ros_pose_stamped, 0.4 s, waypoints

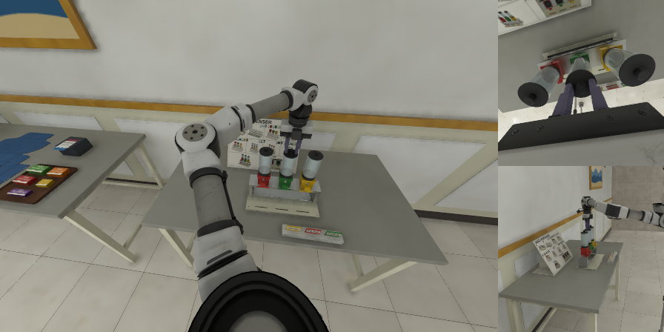R 797 -96 308, -1 0 -100, -4 -100 0, 30. Base. Head 7 44. Camera 252 10 722, 72 9 -69, 12 -99 0
pose: {position: {x: 0.7971, y: -0.0962, z: 0.3075}, orientation: {x: -1.000, y: 0.019, z: 0.007, w: 0.001}}
gripper: {position: 0.0299}
base: {forward: 0.0000, left: 0.0000, turn_left: 0.000}
head: {pan: 0.120, tilt: 0.760}

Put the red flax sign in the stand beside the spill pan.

pose: {position: {x: 0.7855, y: -0.1031, z: 0.3577}, orientation: {x: -1.000, y: 0.018, z: -0.002, w: -0.002}}
gripper: {position: 0.0699}
base: {forward: 0.0000, left: -0.0002, turn_left: 0.000}
